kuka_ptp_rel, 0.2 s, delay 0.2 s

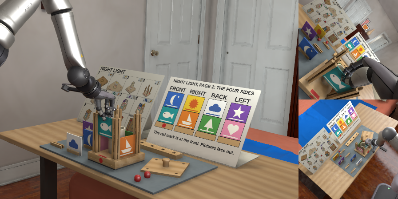R joints 138 0 -20 129 -19 40 20, 469 -262 175, 19 -5 -98, 97 -15 19, 0, tips 12 31 105, 20 44 106, 5 44 106, -8 36 48. Torso joints 824. Base. Camera -650 -1150 526, 83 53 -20, 54 -84 4

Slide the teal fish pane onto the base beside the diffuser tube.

PTP_REL {A1 -6.16, A2 0.91, A3 1.17, A4 -1.74, A5 3.01, A6 7.31, A7 -1.60}
